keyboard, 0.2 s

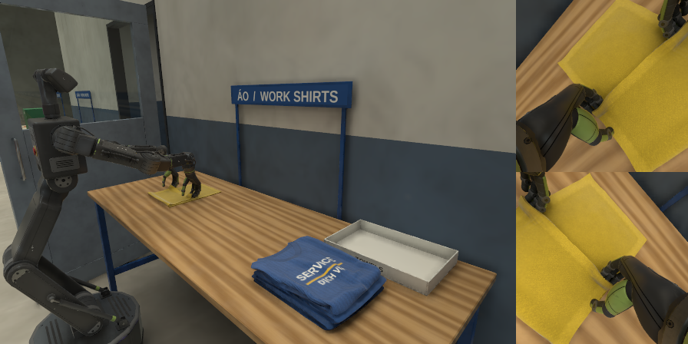R -420 582 1687, -34 90 -28, 50 42 76, 44, tips 15 17 124, 21 76 125, 4 77 125, -13 77 121, -28 79 109. L -573 583 1857, -33 90 -29, -78 -43 -46, 45, tips 15 -17 124, 21 -77 125, 4 -77 125, -13 -77 122, -28 -79 109. Base. Camera 619, -1 26 96, 100 3 0

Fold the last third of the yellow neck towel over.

R> a1 r1 s1 L> r1 s1
